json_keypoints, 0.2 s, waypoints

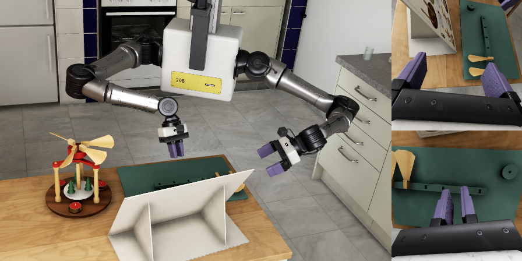R 441 6 153, 35 32 -88, 66 -75 -1, 16. L 485 322 212, 27 -79 -55, -94 -35 5, 94. Base. Camera 1898 264 1101, -86 -12 -50, -18 98 9
{"right": {"points": [398.5, -32.1, 258.9, 428.6, 19.7, 153.4, 452.4, -7.3, 153.1]}, "left": {"points": [452.8, 417.2, 277.3, 432.1, 302.1, 214.4, 538.7, 342.2, 209.2]}, "base": [0.0, 0.0, 0.000]}

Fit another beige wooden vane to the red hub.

{"right": {"points": [371.2, 12.7, 236.3, 401.5, 63.8, 130.5, 425.0, 36.4, 130.1]}, "left": {"points": [452.9, 416.7, 277.7, 432.2, 301.6, 214.7, 538.8, 341.7, 209.6]}, "base": [-0.3, 0.0, 0.000]}
